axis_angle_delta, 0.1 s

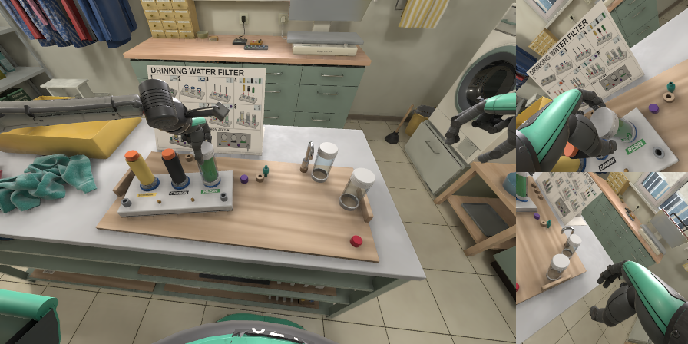R 458 -376 1131, 2 1 -100, 86 50 2, 44, tips 15 17 124, 24 76 125, 7 76 126, -10 40 66, -21 39 60. L 496 216 1029, 1 -1 -100, -99 -13 0, 64, tips 15 -7 124, 24 -85 125, 6 -86 125, -10 -40 66, -22 -39 60. Base. Head 7 45. Camera 99 10 1392, 67 9 -74, 12 -99 -1

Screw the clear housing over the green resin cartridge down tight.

right position: 0.0 0.0 0.0; gripper: 4.5; thumb: 0.0 -0.1 0.0; middle: 0.0 0.0 0.0; ring: 0.0 0.0 0.0; little: 0.0 -0.1 0.0
left position: 0.1 0.1 0.0; rotation: 0.00 0.02 1.00 26.5; thumb: 0.0 0.0 0.0; index: 0.0 0.0 0.0; middle: 0.0 0.0 0.0; little: 0.0 0.0 0.0
base: 0.0 0.0 0.0
